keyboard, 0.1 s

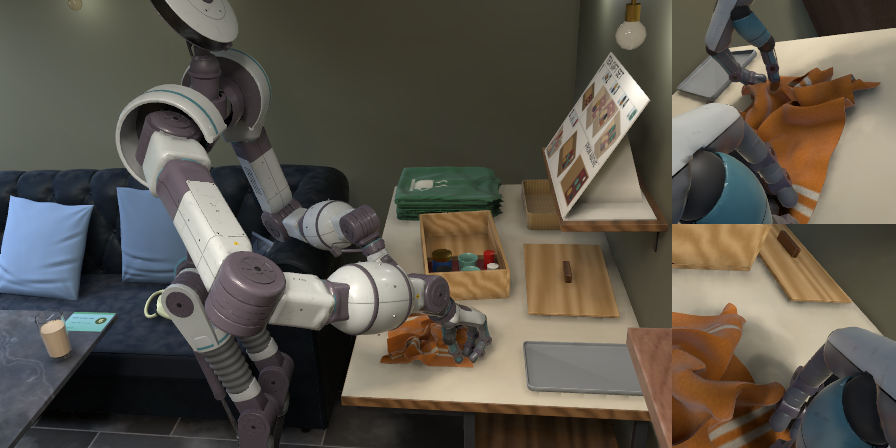R 210 1005 1298, 0 100 -1, 90 1 44, 9, tips 21 44 153, 30 72 154, 6 73 154. L 56 1005 1495, -1 100 -1, -73 0 69, 8, tips 21 -45 153, 30 -73 154, 6 -73 154. Base. Camera 1025, -4 44 90, 100 9 0

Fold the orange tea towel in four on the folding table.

R> d2 r2 s5 z2 L> a1 r2 w2 z4
